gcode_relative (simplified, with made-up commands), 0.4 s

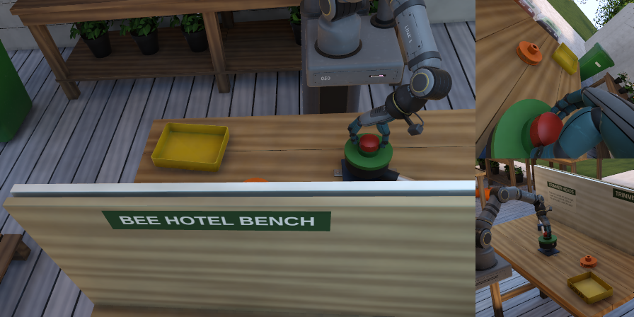R 513 45 123, 1 0 -100, -29 -96 0, 53, tips 13 6 105, 18 72 106, 3 72 106. Base. Camera 1263 -109 918, -65 -16 -74, -9 99 -13

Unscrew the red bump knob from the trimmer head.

G91 G1 X0.0 Y0.5 Z-0.6 A0.0 B-0.1 C-24.9 S41.9
M100 (thumb) 0.4 6.3 0.0
M100 (index) 0.0 -5.4 0.0
M100 (middle) 0.5 -7.2 0.1
